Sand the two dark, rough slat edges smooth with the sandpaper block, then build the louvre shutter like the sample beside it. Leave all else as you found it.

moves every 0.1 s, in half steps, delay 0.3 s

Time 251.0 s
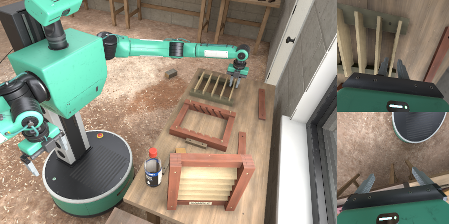C542 R406665368500600501548499588110e328633323 L603699531500600500593500464026e515656561

L498508501500500500474
hold
hold
hold
L497486499
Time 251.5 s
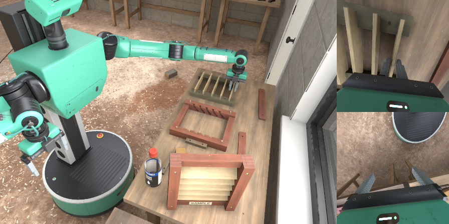C542 R406665368500600501548500588110e328633323 L603706532500600500593500464008e515659561

L497466499
L494438494501500497500
L488416486500500496500
L474420466498500492500
L456446442496498489500
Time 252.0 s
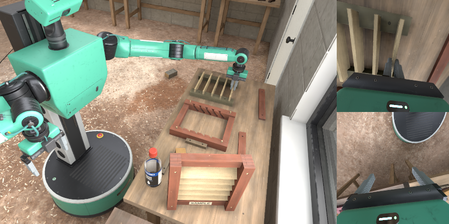C542 R406665368499600501548500588110e328633323 L603700531500600500593500464008e515657561

L443474422497498486500
L438490413496500484500
L437498411495500482500
L437502411494498481500
L437500411494498476500
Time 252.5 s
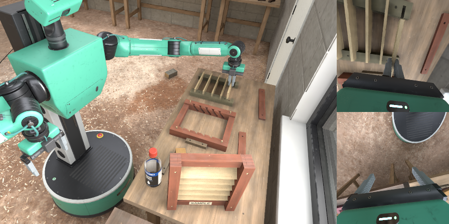C542 R406665368499600501548500588110e328633323 L593688518510599498593490465008e512657567

L439498410493500474500
L439498410493500472500
L439498410491498468500
L440498412490498466500
L443496413490500466500
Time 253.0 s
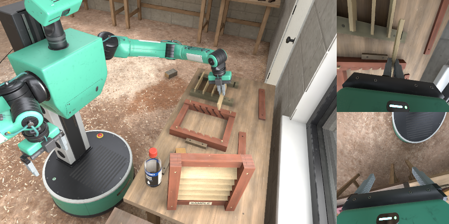C542 R406665368499600501548499588110e328633323 L577688495531595493589469467008e509663571

L443496413492500465500
L442500416492498465500
L450502427492498470500
L464506447495500478500
L475512468497500486500
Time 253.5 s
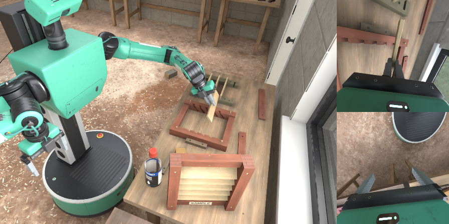C542 R406665368500600501548499588110e328633323 L562688472558580486575441472008e508670567

L488512486498500492500
L495510496
hold
L498502501
L498500501
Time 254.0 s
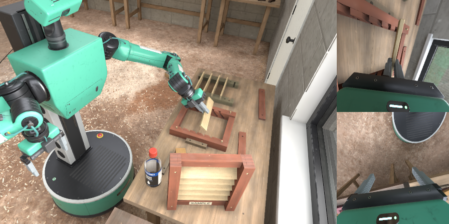C542 R406665368500600501548499588110e328633323 L554690462570570484566429475008e509677560

hold
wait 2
L503502501
L511512499
L519520497
L520522496
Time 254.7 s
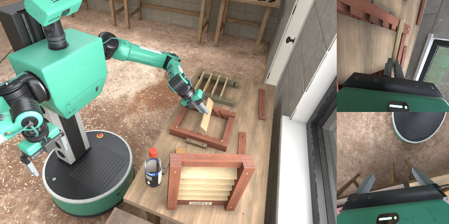C542 R406665368500600501548499588110e328633323 L554691462569570484566429475008e508677560

L519520494
L517518493
L514514492498500501500
L508510489
L504506491498502501500
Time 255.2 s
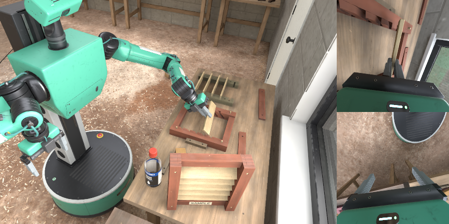C542 R406665368500600501548499588110e328633323 L559696460569570484566429474008e508679559

L505506493496504500500
L506506494494506501500
L507508496494508501500
L509510495494508501500
L513514495493508504500
